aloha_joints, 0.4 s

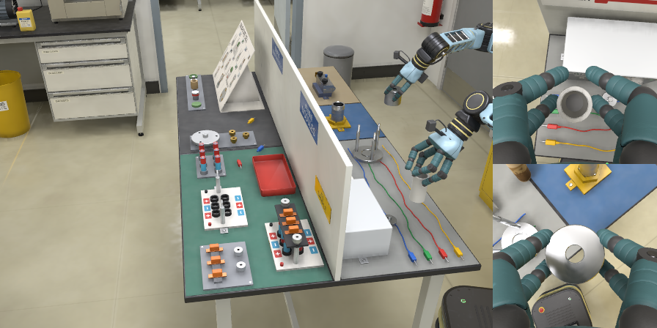R joints 81 71 -75 123 -118 87 -19, 503 -309 204, 48 -19 -86, -36 -93 1, 42, tips 19 -29 131, 19 29 131, -19 31 130, -19 -31 130. L joints 110 72 -101 133 -120 87 -6, 483 290 245, 59 25 -77, 38 -93 -1, 16, tips 19 18 129, 19 -14 128, -19 -25 131, -19 25 131. Torso joints 731. Base. Camera 702 1455 980, 16 -83 -53, -98 -18 -2
[1.919, 1.252, -1.762, 2.327, -2.094, 1.522, -0.109, 0.14, 0.019, 0.018, 0.129, 0.019, -0.014, 0.128, -0.019, -0.025, 0.131, -0.019, 0.025, 0.131, 1.419, 1.239, -1.314, 2.144, -2.065, 1.525, -0.326, 0.37, 0.019, -0.029, 0.131, 0.019, 0.029, 0.131, -0.019, 0.031, 0.130, -0.019, -0.031, 0.130, 0.731, 0.000, 0.000, 0.000]

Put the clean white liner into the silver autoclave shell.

[1.920, 1.255, -1.761, 2.329, -2.093, 1.522, -0.110, 0.14, 0.019, 0.018, 0.129, 0.019, -0.014, 0.128, -0.019, -0.012, 0.128, -0.019, 0.012, 0.128, 1.421, 1.239, -1.313, 2.147, -2.063, 1.529, -0.325, 0.24, 0.019, -0.017, 0.128, 0.020, 0.007, 0.124, -0.018, 0.004, 0.121, -0.018, -0.003, 0.120, 0.731, 0.003, -0.017, 0.013]
